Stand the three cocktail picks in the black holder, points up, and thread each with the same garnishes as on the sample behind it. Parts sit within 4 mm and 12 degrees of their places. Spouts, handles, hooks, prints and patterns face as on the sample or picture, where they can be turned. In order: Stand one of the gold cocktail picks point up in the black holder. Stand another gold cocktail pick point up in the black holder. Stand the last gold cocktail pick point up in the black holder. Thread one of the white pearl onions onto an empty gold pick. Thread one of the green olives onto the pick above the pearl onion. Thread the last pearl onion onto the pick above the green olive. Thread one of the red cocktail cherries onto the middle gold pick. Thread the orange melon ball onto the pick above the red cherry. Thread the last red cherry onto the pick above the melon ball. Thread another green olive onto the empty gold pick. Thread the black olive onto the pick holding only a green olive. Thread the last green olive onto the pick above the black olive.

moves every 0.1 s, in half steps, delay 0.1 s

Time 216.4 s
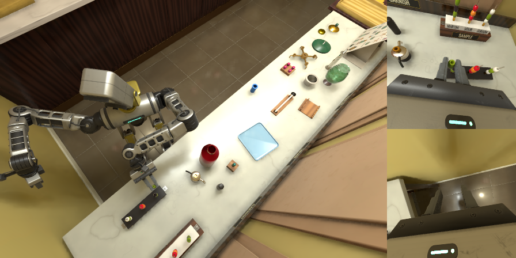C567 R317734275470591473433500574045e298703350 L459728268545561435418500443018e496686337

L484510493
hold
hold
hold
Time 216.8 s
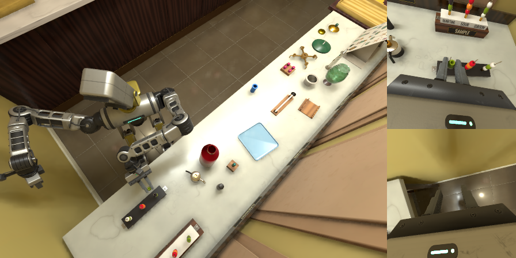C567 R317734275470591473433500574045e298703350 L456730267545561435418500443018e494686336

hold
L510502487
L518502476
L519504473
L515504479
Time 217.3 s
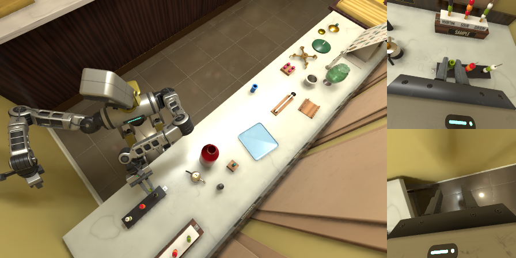C567 R317734275470591473433500574045e298703350 L457730265545562435418500443018e495687336

L510504487
L507504491
L502506495
L501506497
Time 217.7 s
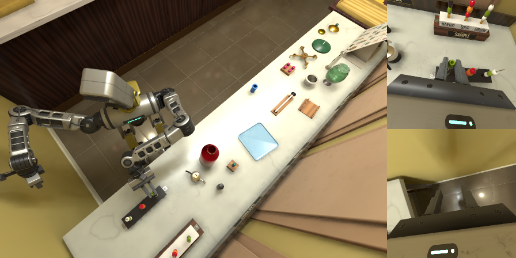C567 R317734275470591473433500574045e298703350 L460731261545561435418500443018e496688335

L500508500
L500508500
L500510500
L500512500
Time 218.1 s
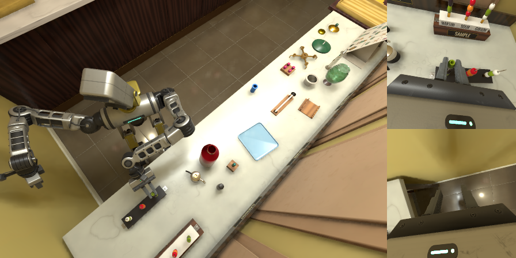C567 R317734275470591473433500574045e298703350 L460733261545561435418500443018e496689335

L500512500
L500514500
hold
hold
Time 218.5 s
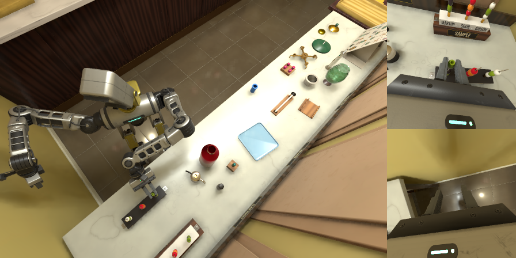C567 R317734275470591473433500574045e298703350 L460734261545561435418500443018e496690335

L500510500
hold
hold
L500506500
L500504500503500501510
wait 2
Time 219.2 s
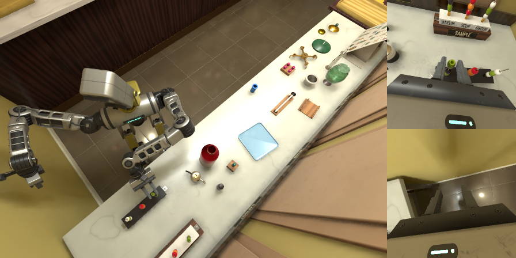C567 R317734275470591473433500574045e298703350 L460735261545561435418500443028e496690334

hold
L500498500498500501500
L502494499491500495500
L503488497480500487500
L502482495466500475500
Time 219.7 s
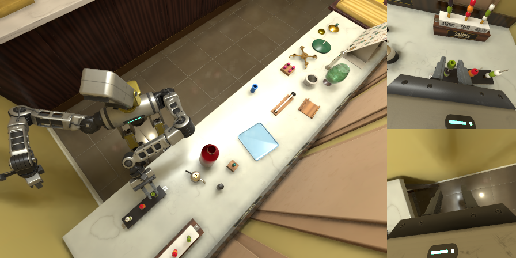C567 R317734275470591473433500574045e298703350 L460734261547557433418500443028e496690335

L502476495455500468500
L501474497450500466500
L500474500452500465500e453490491
L498478501461500472500
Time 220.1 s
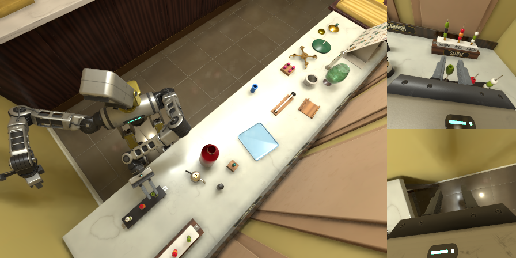C567 R317734275470591473433500574045e298703350 L461729260555521419418499443028e490688334

L497484503473500481480
L499494503486500491500
hold
hold
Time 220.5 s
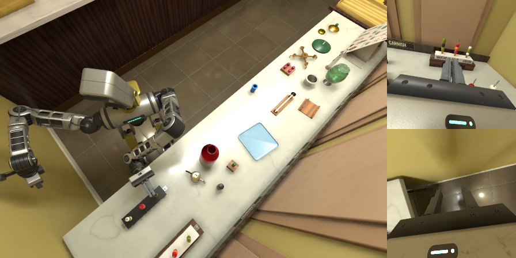C567 R317734275470591473433500574045e298702350 L460726260556500417417499444005e484687332

L500502500
L500510500
L502518499
L502522499
L500528500
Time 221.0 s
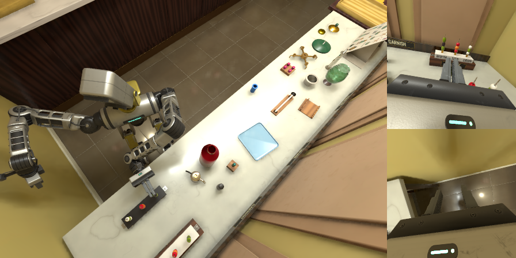C567 R317734275470591473433500574045e298702350 L460728260557500418418499443005e484688331

L500544500504500499500
L500556500
L500556500504500500500
L500550500
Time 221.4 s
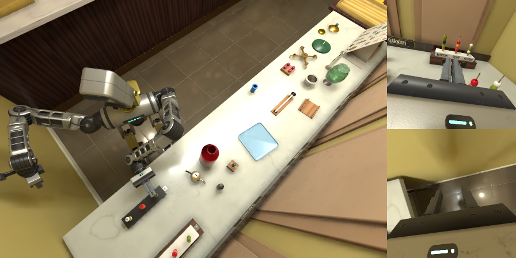C567 R317734275470591472433500574045e298702350 L460733260557498418418499443005e482692330

L502534499
hold
hold
hold
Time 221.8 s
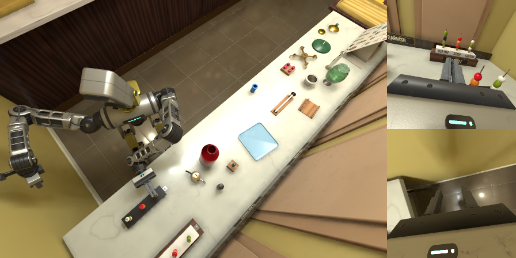C567 R317734275470591472433500574045e298702350 L460738260557498418418499443005e482695328

L500508500
L500500500505500502509
hold
hold
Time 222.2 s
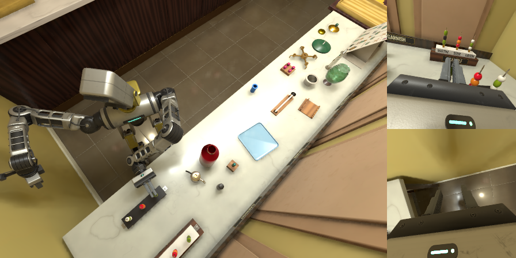C567 R317734275470591473433500574045e298702350 L460738260557499418418500443014e482694328

hold
L500500500
L493498509503500501500
L485494521506500504500
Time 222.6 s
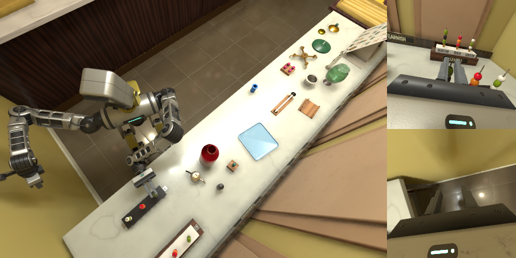C567 R317734275470591473433500574045e298702350 L460737261557500418418500443014e482694328

L474490536516500513500e505478513
L469488547530500520500e507460523
L468488545539500528500e514454529
L471488542543498532531e525466525
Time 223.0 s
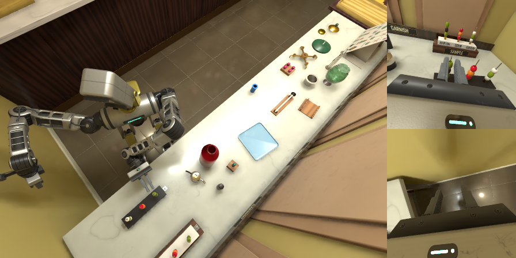C567 R317734275470591473433500574045e298703350 L455735269556519419418500443014e483689331

L466488546545500532500e529482519
L461486554542500529500e523488515
L456484563532500522500e503482514
L455482565521500515500e484468519
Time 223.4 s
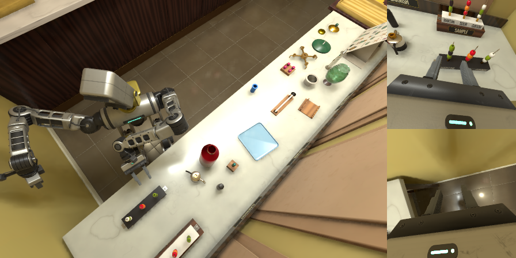C567 R317734275470591473433500574045e298703350 L447732279548554431418500443045e488684335

L463488553512500508500e477468518
L475492534
L489498515
hold
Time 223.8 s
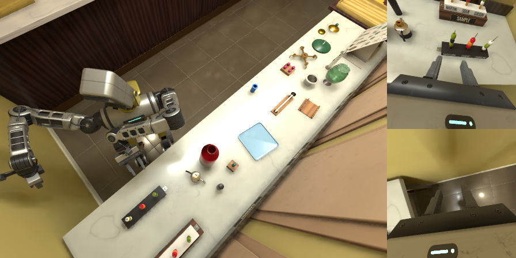C567 R317734275470591473433500574045e298702350 L440730289545562435418500443045e485678339

hold
hold
hold
L500500500
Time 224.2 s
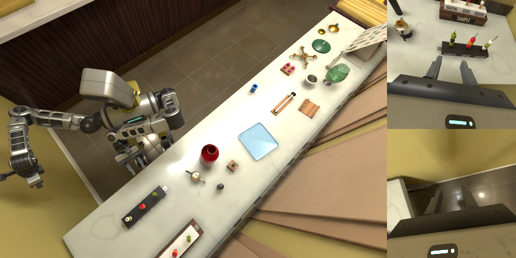C567 R317734275470591473433500574045e298702350 L440730289545562435418500443045e484678339

hold
hold
hold
hold
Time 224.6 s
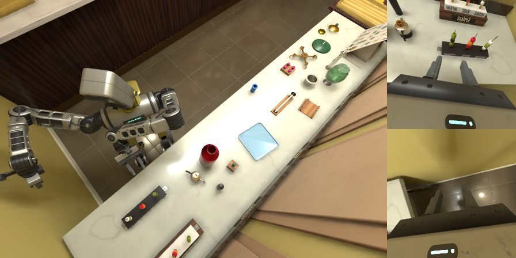C567 R317734275470591473433500574045e298702350 L440730289545562435418500443045e484678339

hold
hold
hold
hold
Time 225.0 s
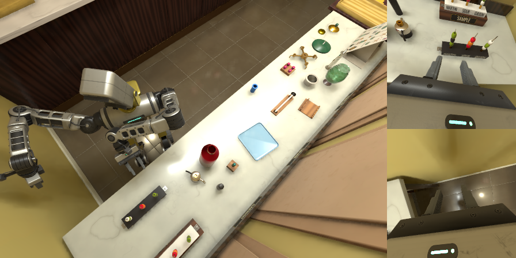C567 R317734275470591473433500574045e298702350 L440730289545562435418500443045e484678339

hold
hold
hold
hold
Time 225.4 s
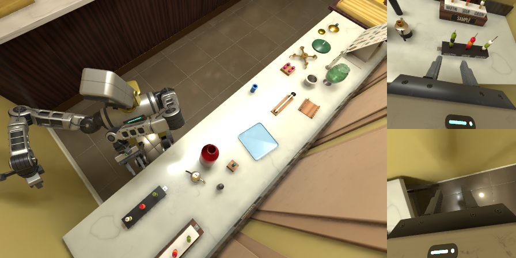C567 R317734275470591473433500574045e298702350 L440730289545562435418500443045e484678339

hold
hold
hold
hold
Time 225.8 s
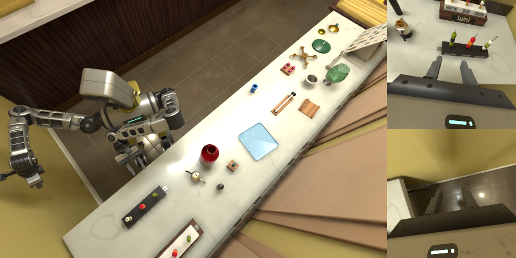C567 R317734275470591473433500574045e298702350 L440730289545562435418500443045e484678339

hold
hold
hold
hold
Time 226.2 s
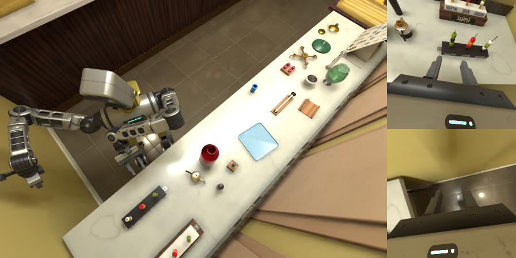C567 R317734275470591473433500574045e298702350 L440730289545562435418500443045e484678339

hold
hold
hold
hold
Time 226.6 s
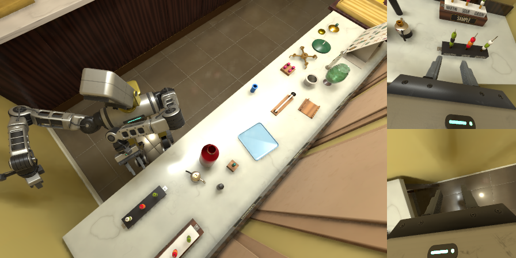C567 R317734275470591473433500574045e298702350 L440730289545562435418500443045e484678339

hold
hold
hold
hold
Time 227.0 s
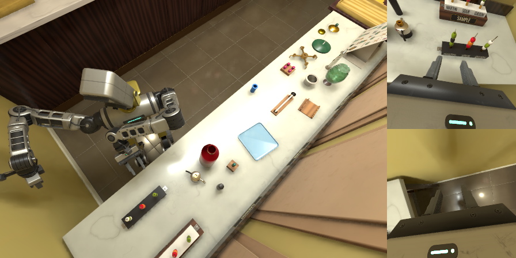C567 R317734275470591473433500574045e298702350 L440730289545562435418500443045e484678339

hold
hold
hold
hold
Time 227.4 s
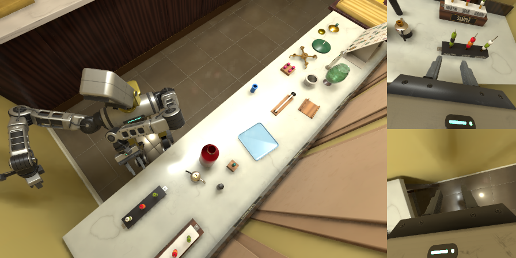C567 R317734275470591473433500574045e298702350 L440730289545562435418500443045e484678339

done
